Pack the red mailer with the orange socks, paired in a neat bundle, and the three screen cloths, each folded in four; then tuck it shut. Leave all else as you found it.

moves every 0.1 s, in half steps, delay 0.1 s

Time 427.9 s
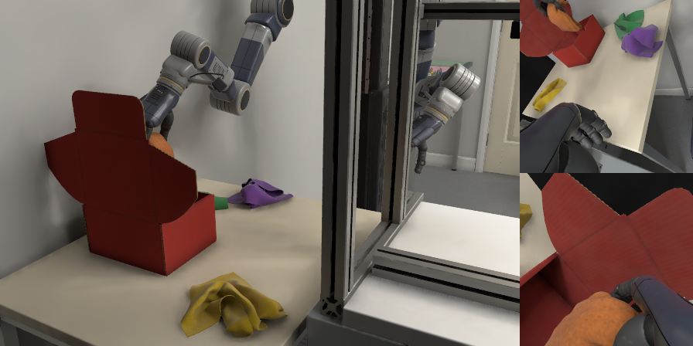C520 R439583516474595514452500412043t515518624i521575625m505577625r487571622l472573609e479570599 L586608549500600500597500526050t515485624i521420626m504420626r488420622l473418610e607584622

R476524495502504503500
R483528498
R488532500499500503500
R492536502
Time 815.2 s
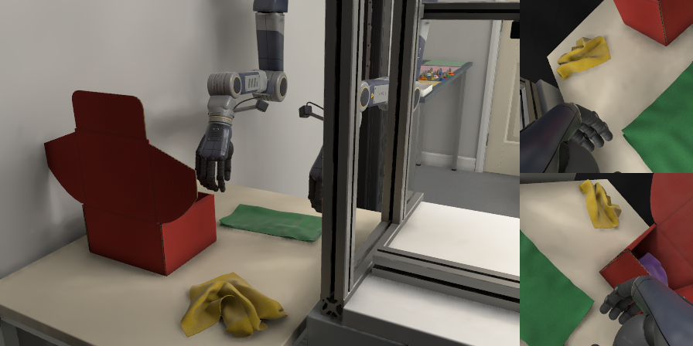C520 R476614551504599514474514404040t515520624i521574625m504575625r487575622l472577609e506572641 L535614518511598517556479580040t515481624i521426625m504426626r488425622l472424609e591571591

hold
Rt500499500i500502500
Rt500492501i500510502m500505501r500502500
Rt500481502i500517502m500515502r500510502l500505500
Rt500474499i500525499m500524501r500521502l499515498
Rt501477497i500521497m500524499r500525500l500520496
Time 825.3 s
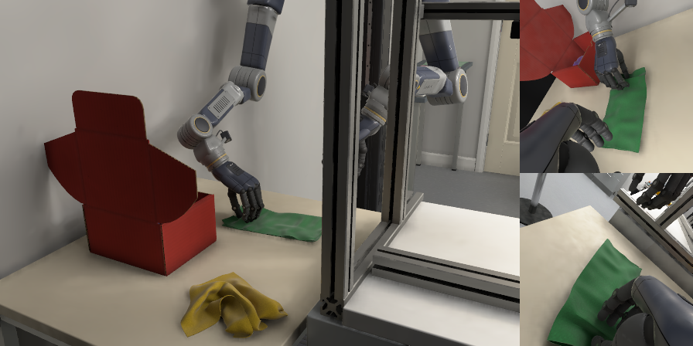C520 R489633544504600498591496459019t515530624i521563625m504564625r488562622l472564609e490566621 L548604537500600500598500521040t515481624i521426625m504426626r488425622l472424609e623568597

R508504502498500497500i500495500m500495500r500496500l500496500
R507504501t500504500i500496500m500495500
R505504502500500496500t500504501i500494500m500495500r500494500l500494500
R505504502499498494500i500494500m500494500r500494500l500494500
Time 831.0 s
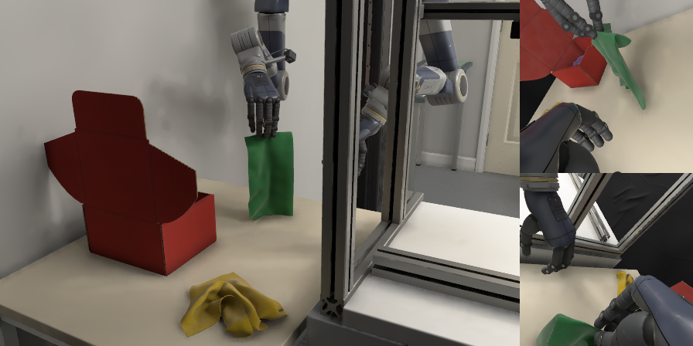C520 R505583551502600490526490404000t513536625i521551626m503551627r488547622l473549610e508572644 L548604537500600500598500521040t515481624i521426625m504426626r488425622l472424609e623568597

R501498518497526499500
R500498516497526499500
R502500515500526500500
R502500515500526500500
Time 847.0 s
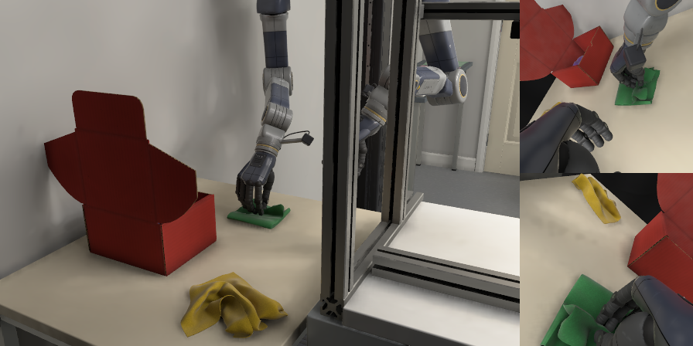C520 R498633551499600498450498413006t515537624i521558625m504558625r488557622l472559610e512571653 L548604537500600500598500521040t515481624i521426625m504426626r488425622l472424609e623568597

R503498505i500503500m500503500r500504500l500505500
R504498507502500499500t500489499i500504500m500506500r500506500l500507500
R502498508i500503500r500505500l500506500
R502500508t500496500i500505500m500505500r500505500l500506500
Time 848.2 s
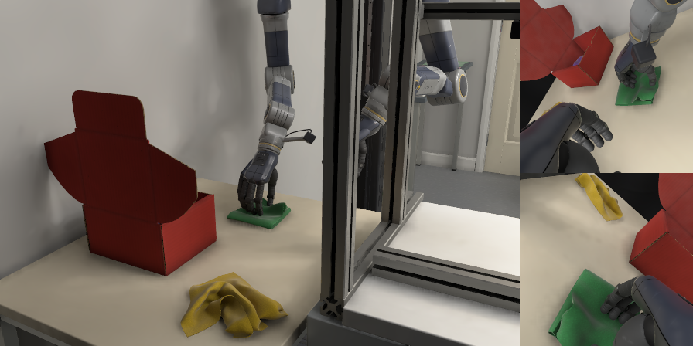C520 R500633554500600499450499413041t515519624i521575625m504575625r487576622l472578610e514571656 L548604537500600500598500521040t515481624i521426625m504426626r488425622l472424609e623568597

hold
R499492503
R501486502
R500482500502500499500
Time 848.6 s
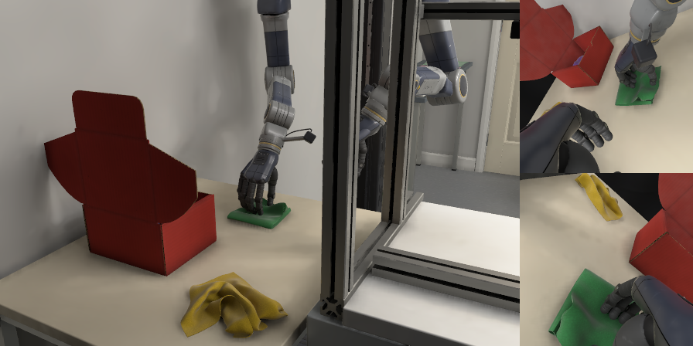C520 R500632555500600499450500413042t515518624i521575625m504575625r487576622l472578610e514571656 L548604537500600500598500521040t515481624i521426625m504426626r488425622l472424609e623568597

R500482500r500499500
R494480490503500498500
R487478482505500497500t500501500
R485476477505500497500
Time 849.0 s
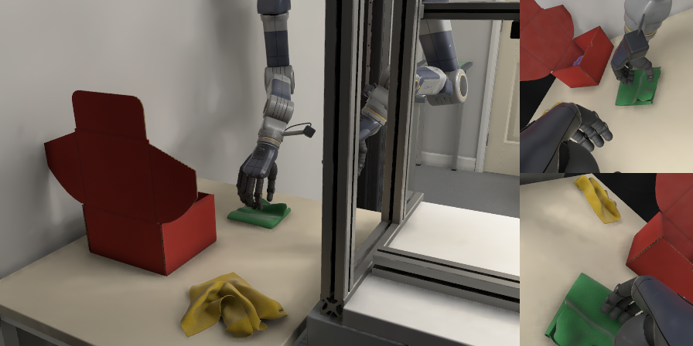C520 R500628554501600501450501413042t515518624i521575625m504575625r487575622l472578610e513571655 L548604537500600500598500521040t515481624i521426625m504426626r488425622l472424609e623568597

R485476478505500497500l500499500
R487478477505500497500i500499500m500499500
R488478479503500498500
R493486488502500499500
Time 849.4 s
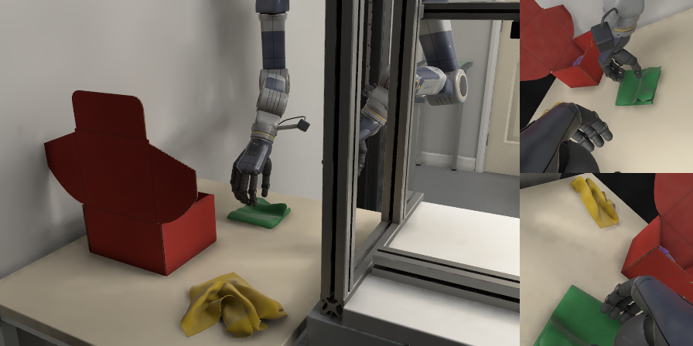C520 R497623548503600505450506414041t515519624i521575625m504575625r487575622l472577610e509572648 L548604537500600500598500521040t515481624i521426625m504426626r488425622l472424609e623568597

hold
hold
R493508492498498501500
R487518482497496502500
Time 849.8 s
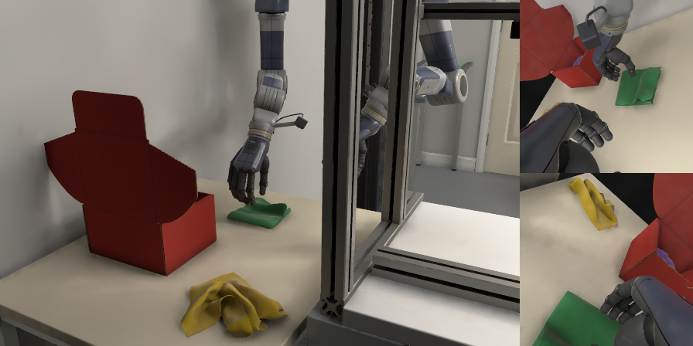C520 R496622547504600506450507414040t515519624i521574625m504574625r487575622l472577610e508572645 L548604537500600500598500521040t515481624i521426625m504426626r488425622l472424609e623568597

R485520477497494502500
R485520477497494502500
R483520478495494503500
R486520480494494501500
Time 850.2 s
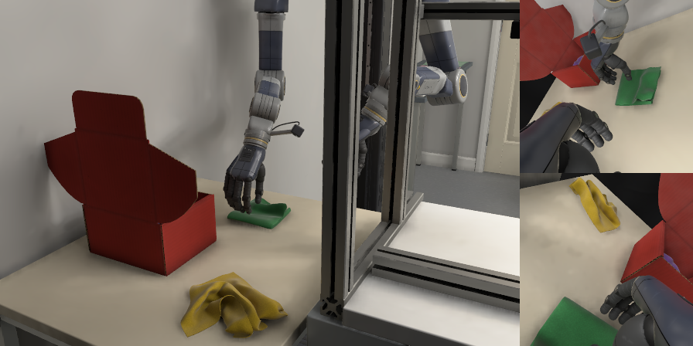C520 R493626542502600504453505412040t515519624i521574625m504574625r487575622l472577610e506572642 L548604537500600500598500521040t515481624i521426625m504426626r488425622l472424609e623568597

R491518489
R495516496
R499516498
R500514500
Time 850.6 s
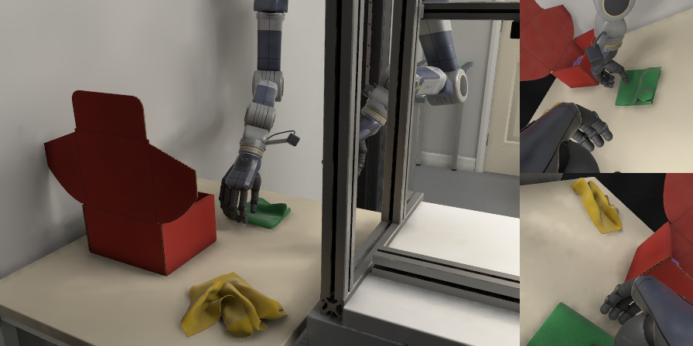C520 R490630538502600502456503410040t515519624i521574625m504574625r487575622l472577610e505572640 L548604537500600500598500521040t515481624i521426625m504426626r488425622l472424609e623568597

R500510500
hold
R501502502
R501504502t500502500i500498500m500498500r500497500l500498500
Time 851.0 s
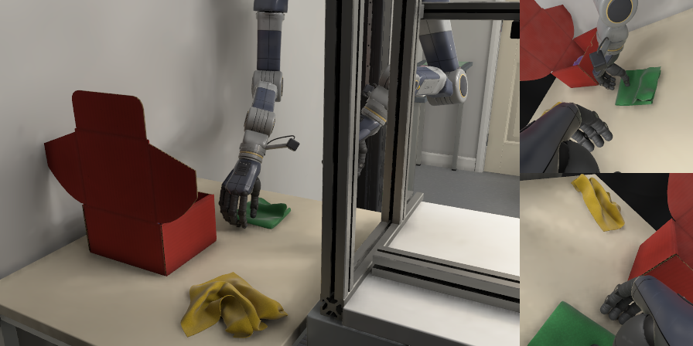C520 R490633538502600502456502410040t515519624i521574625m504574625r487575622l472577610e504572639 L548604537500600500598500521040t515481624i521426625m504426626r488425622l472424609e623568597

R500502500t500504500m500499500r500494500l500494500
R499500498t500503500i500498500m500497500r500496500l500498500
R498500497m500499500r500496500l501495500
R498500497t500506499i500497500m500498500r500497500
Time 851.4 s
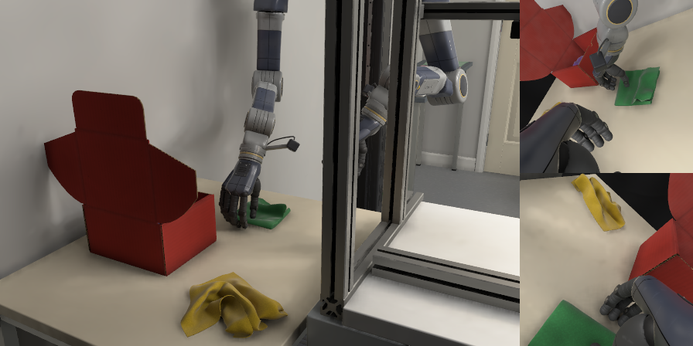C520 R490633538502600502456502410036t515521624i521572625m504573625r487570622l472573610e504572639 L548604537500600500598500521040t515481624i521426625m504426626r488425622l472424609e623568597

R498500497t500504500i500496500m500496500r500498500l500498499
R498500497500500500500t500501500i501500500m500499500r500498500l500498499
R496500497t500505500i500498500m500498500r500497500l500497500
R497500499502500499500t500504500i500496500m500495500r500496500l500496500
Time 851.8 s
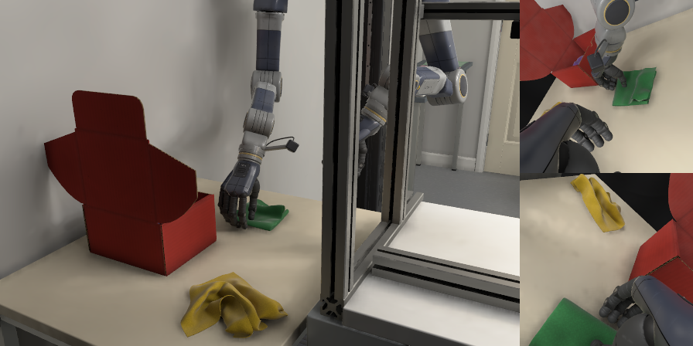C520 R490633536502600502456503410030t515524624i521569625m504569625r487568622l473570609e503572637 L548604537500600500598500521040t515481624i521426625m504426626r488425622l472424609e623568597

R498500497i500496500m500495500
R498500497t500504500i500496500m500495500r500496500l500496500
R498500497t500504500i500496500m500495500
R498500497t500504500i500496500m500495500r500496500l500496500
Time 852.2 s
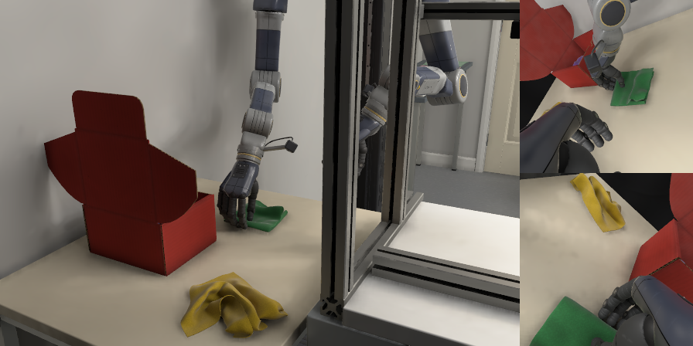C520 R489633536502600503456504410022t515528624i521565625m504565625r488563622l472565609e503571636 L548604537500600500598500521040t515481624i521426625m504426626r488425622l472424609e623568597

R498500497502500499500t500504500i500496500m500496500
R498500497t500505500i500496500m500495500r500496500l500496500
R498500497t500505500i500496500
R498500497502500499500t500506500i500495500m500495500r500494500l500495500
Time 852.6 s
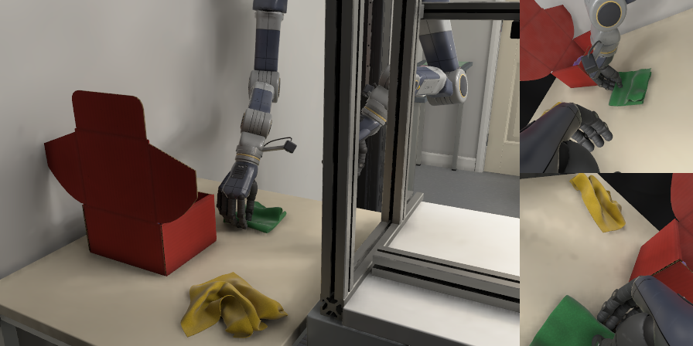C520 R489633535503600504456505410013t515531625i521561625m504559625r487559622l472561609e502571634 L548604537500600500598500521040t515481624i521426625m504426626r488425622l472424609e623568597

R498502497503500498500t500506500i500495500m500495500r500494500l500495500
R498502497t500507500i500495500m500494500r500494499l500495500
R498502501503500501500t500504500i500494500m500494500r500494499l500495500
R499502503t500502499i500493499m500493499r500495500l500495500
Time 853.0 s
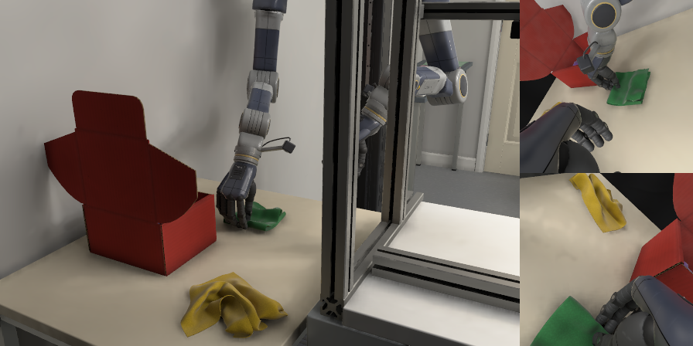C520 R488633533503600506456507411005t515535626i521556626m504554626r487552622l472555609e501571632 L548604537500600500598500521040t515481624i521426625m504426626r488425622l472424609e623568597

R501502502500500500500i500492499r500496500l500495500
Rt501508498i500497499m500497498
Rt501514497i499496498m501498498
R500502504t502517496i499496498m501497498
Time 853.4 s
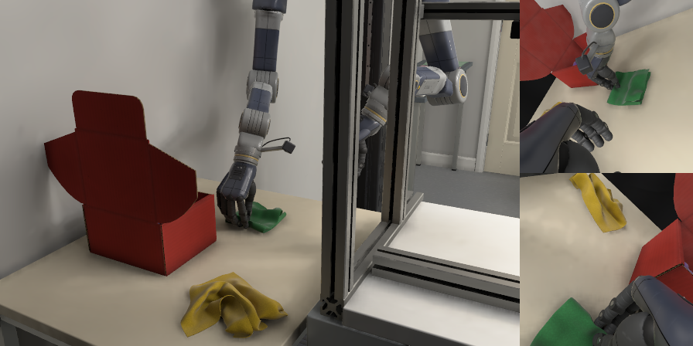C520 R488633533503600506456507411001t514534625i522550626m504549626r487547622l472549609e501571632 L548604537500600500598500521040t515481624i521426625m504426626r488425622l472424609e623568597

hold
hold
R500498504m500495498
R500494504498500501500i500495498 L498500501
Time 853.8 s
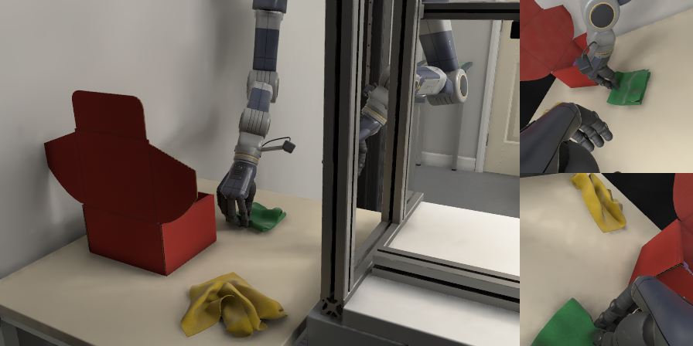C520 R488633533503600506456507411000t514535626i521550625m504550626r487547621l472549609e501571632 L548604537500600500598500521040t515481624i521426625m504426626r488425622l472424609e623568597

R500492504497500502500
R502488503497500502500t502516495
R503486505497500502500m500495498
R503486505
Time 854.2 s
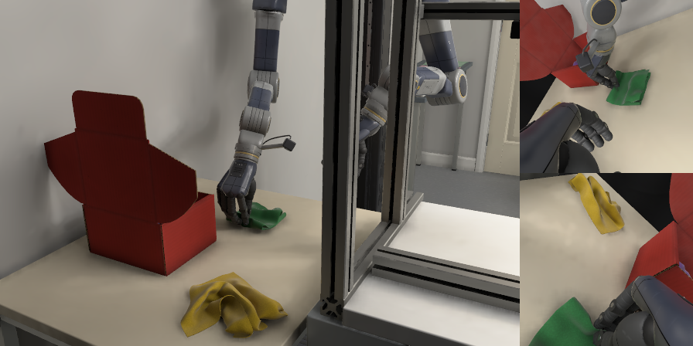C520 R488631534502600505456505410000t515536626i521549625m504550626r487547621l472549609e501571633 L547604537500600500598500521040t515481624i521426625m504426626r488425622l472424609e623568597

R502480508497500502500
R501472511495498503500i499495498
R501468513494498501500
R502468515494500501500m501496498
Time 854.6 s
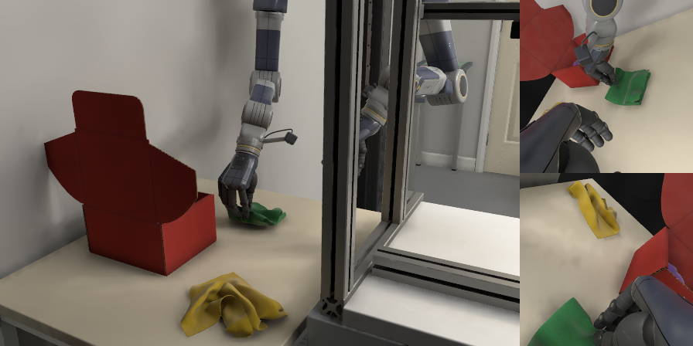C520 R489627535501600502456502410000t515536626i521549625m503549626r487547621l472549609e503572637 L547604537500600500598500521040t515481624i521426625m504426626r488425622l472424609e623568597

R502470515495500503500
R501470513495498503500
R502470512495498503500
R501468513495498503500
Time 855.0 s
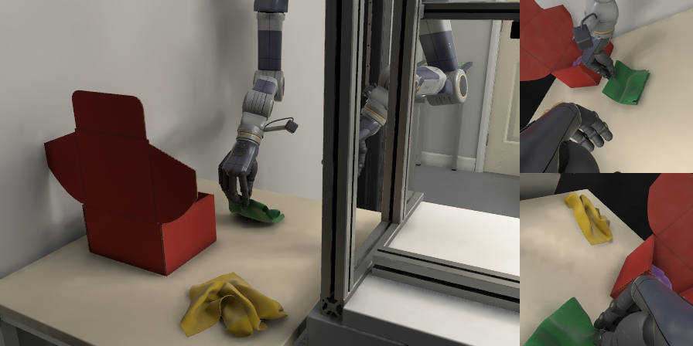C520 R489620538499600498457498410000t515536626i521549625m504549626r487547621l472549609e506572641 L548604537500600500598500521040t515481624i521426625m504426626r488425622l472424609e623568597

R491464512497498502500
R483460510497498502500
R480458509495496503500
R478458510495496503500
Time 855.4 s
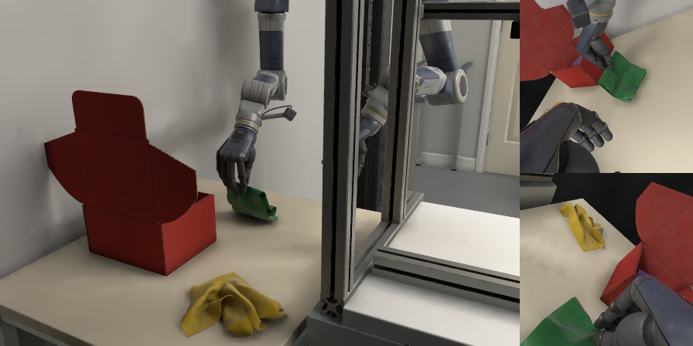C520 R487612540497600494458494409000t515536626i521549625m504549626r487547621l472549609e508572644 L548604537500600500598500521040t515481624i521426625m504426626r488425622l472424609e623568597

R478456510494496501500
R478456510494496501500
R478456510495496503500
R477458508495498503500
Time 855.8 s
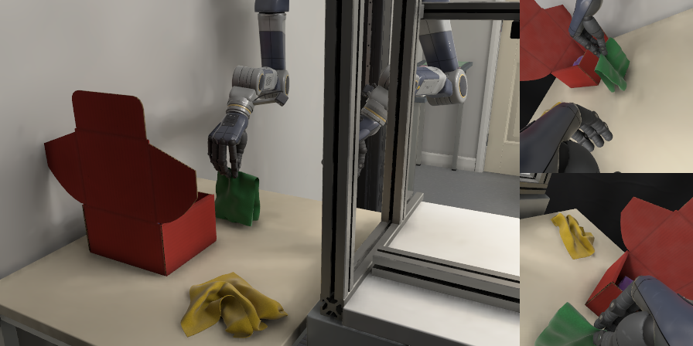C520 R482603541496599490461489408000t515536626i521549625m504549626r487547621l472549609e509572646 L547604537500600500598500521040t515481624i521426625m504426626r488425622l472424609e623568597

R469464506497498502500
R461470504498498501500
R457474501498498501500
R457474501498498501500
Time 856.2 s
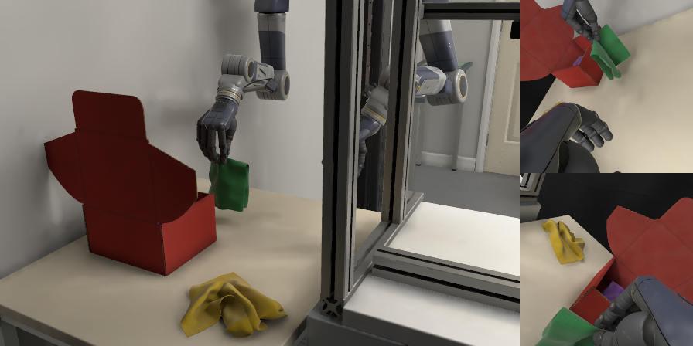C520 R475595542495599487463486408000t515536626i521549625m504549626r487547621l472549609e508572644 L548604537500600500598500521040t515481624i521426625m504426626r488425622l472424609e623568597

R458474503498498501500
R460472502497498499500
R460472502497498499500
R461476504498498501500
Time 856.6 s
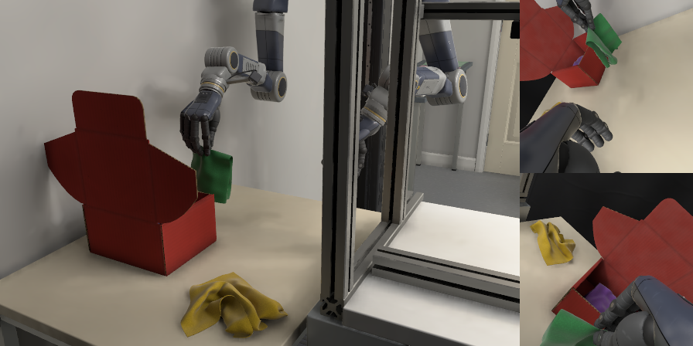C520 R466590542495599485465484408000t515536626i521549625m504549626r487547621l472549609e505572640 L547604537500600500598500521040t515481624i521426625m504426626r488425622l472424609e623568597

R476484502
hold
R499498503498500501500
hold
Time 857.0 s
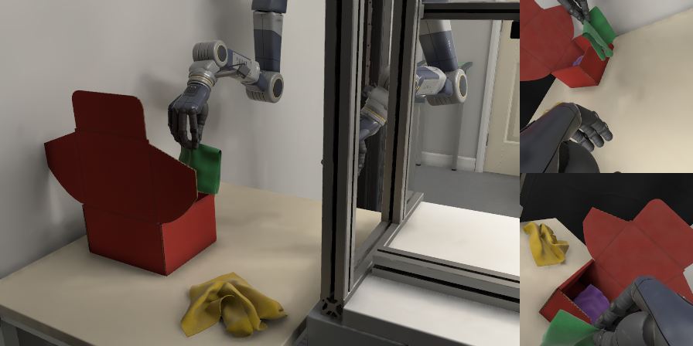C520 R460586542495599485466484408000t515536626i521549625m504549626r487547621l472549609e502572638 L547604537500600500598500521040t515481624i521426625m504426626r488425622l472424609e623568597

hold
hold
hold
hold
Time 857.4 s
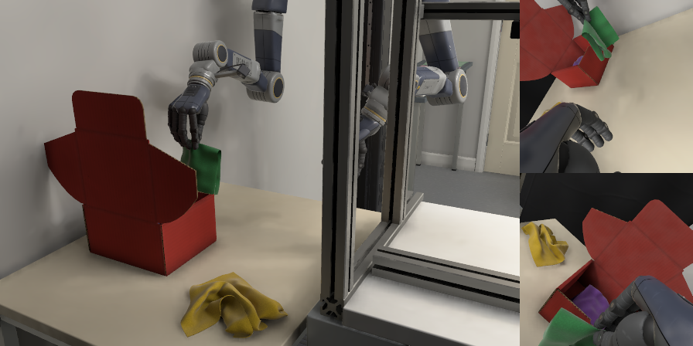C520 R460586542494599484466483408000t515536626i521549625m504549626r487547621l472549609e503572638 L548604537500600500598500521040t515481624i521426625m504426626r488425622l472424609e623568597

hold
hold
hold
hold
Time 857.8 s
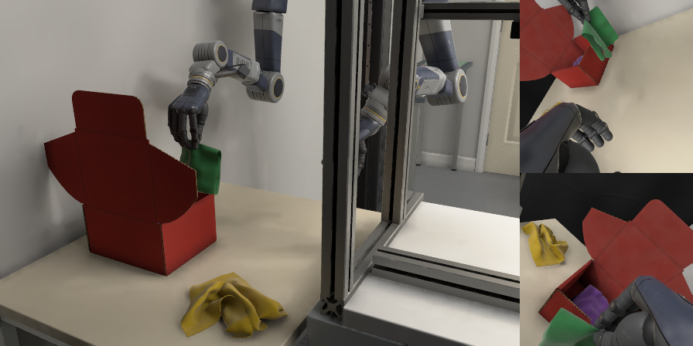C520 R460586542494599484466483408000t515536626i521549625m504549626r487547621l472549609e503572638 L547604537500600500598500521040t515481624i521426625m504426626r488425622l472424609e623568597

hold
hold
hold
hold
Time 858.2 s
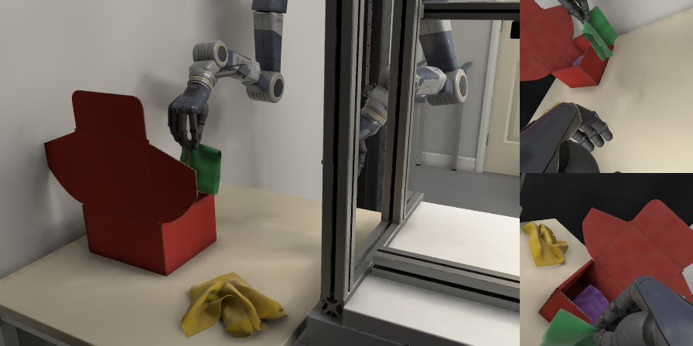C520 R460586542494599484466483408000t515536626i521549625m504549626r487547621l472549609e503572638 L547604537500600500598500521040t515481624i521426625m504426626r488425622l472424609e623568597

hold
hold
hold
hold
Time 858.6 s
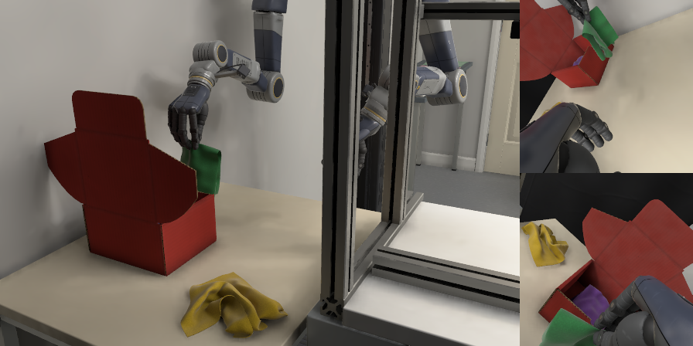C520 R460586542494599484466483408000t515536626i521549625m504549626r487547621l472549609e503572638 L547604537500600500598500521040t515481624i521426625m504426626r488425622l472424609e623568597

hold
hold
hold
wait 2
R489504488498500501500
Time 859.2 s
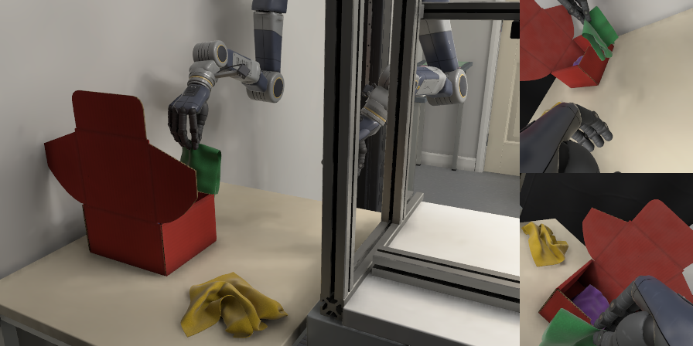C520 R460586542494599484466483408000t515536626i521549625m504549626r487547621l472549609e503572638 L547604537500600500598500521040t515481624i521426625m504426626r488425622l472424609e623568597

R478508473497502502500e477496488
R472508467495504503500
R471508468492504502500
R473508469492502502500
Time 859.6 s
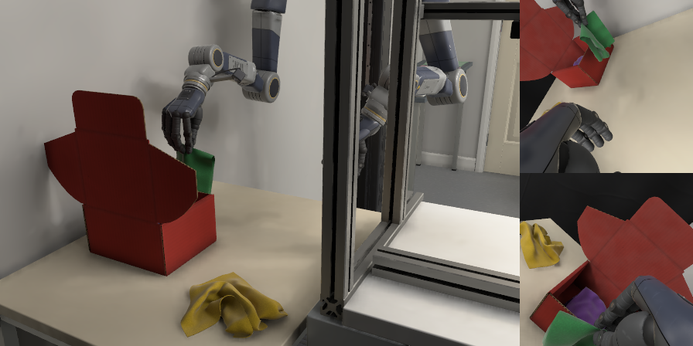C520 R456588537493598482465481409000t515536626i521549625m504549626r487547621l472549609e499571636 L547604537500600500598500521040t515481624i521426625m504426626r488425622l472424609e623568597

R474510471495502503500
R479514471495502503500
R482518471495502503500
R483520473495502503500
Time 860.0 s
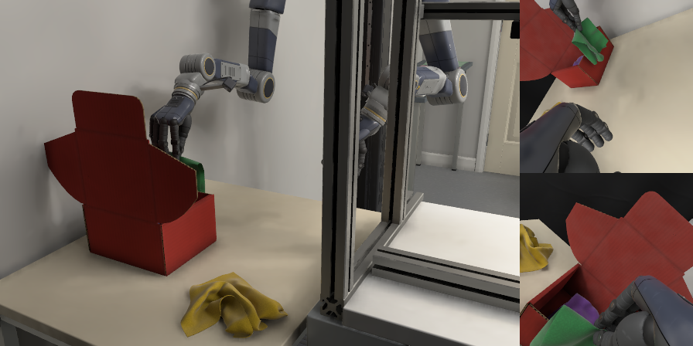C520 R450591530491597478463476410000t515536626i521549625m504549626r487547621l472549609e496570632 L547604537500600500598500521040t515481624i521426625m504426626r488425622l472424609e623568597

R482520476494502501500
R484520475494502501500
R484520475
R485524477497502502500
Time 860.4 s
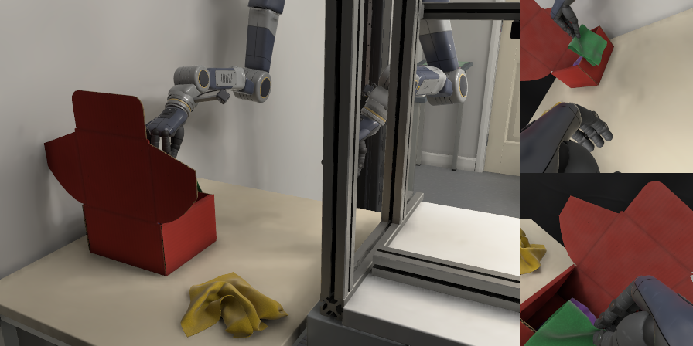C520 R446595523490596474462472412000t515536626i521549625m504549626r487547621l472549609e493569629 L547604537500600500598500521040t515481624i521426625m504426626r488425622l472424609e623568597

R486526476495502503500
R486526476495502503500
R486524476495502503500
R487526477495502503500
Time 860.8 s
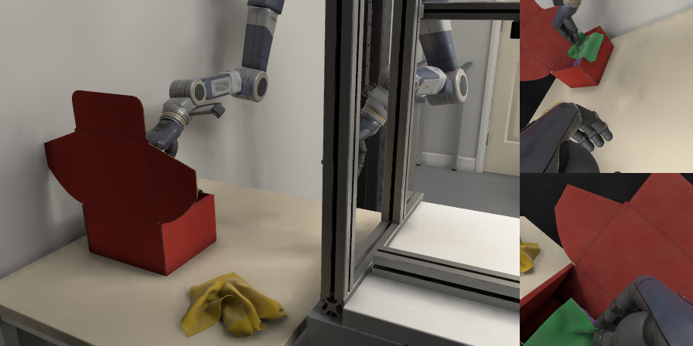C520 R443601517488595472462469413000t515536626i521549625m504549626r487547621l472549609e490567625 L547604537500600500598500521040t515481624i521426625m504426626r488425622l472424609e623568597

R487526477495502503500
R486522480495500503500
R487518482494500501500
R487516482495500503500
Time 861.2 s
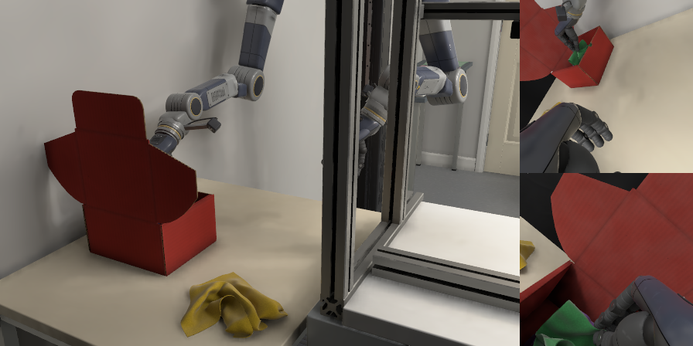C520 R439607512486594469462466414000t515536626i521549625m504549626r487547621l472549609e488566622 L547604537500600500598500521040t515481624i521426625m504426626r488425622l472424609e623568597

R489516481495500503500
R490516483493500504500
R490516483493500504500
R491514484495500503500
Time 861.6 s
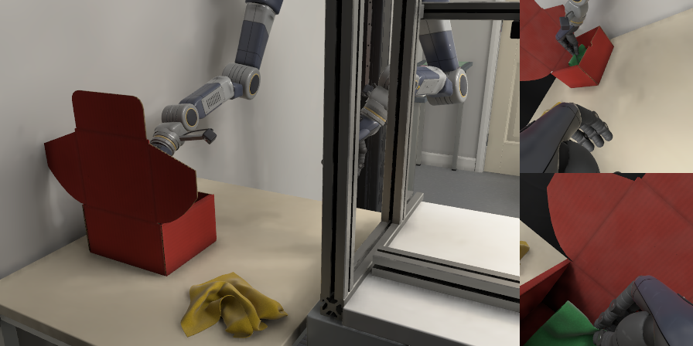C520 R437611507484592465462461416000t515536626i521549625m504549626r487547621l472549609e485564618 L547604537500600500598500521040t515481624i521426625m504426626r488425622l472424609e623568597

R491510484496502500500
R493510483496502500500
R493510483495502503500
R492510486495502503500
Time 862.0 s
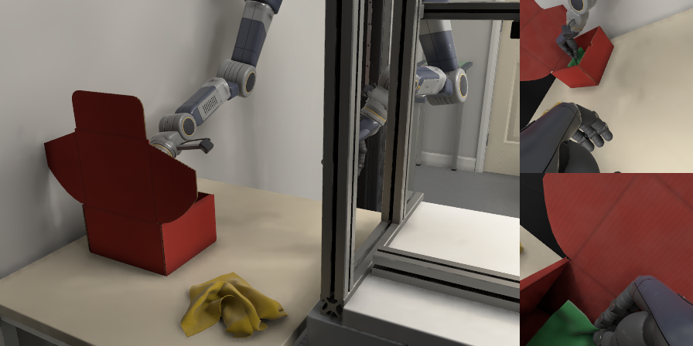C520 R434614503483591462462458417000t515536626i521549625m504549626r487547621l472549609e483561614 L547604537500600500598500521040t515481624i521426625m504426626r488425622l472424609e623568597

R491508489
R494504494497500502500
hold
hold
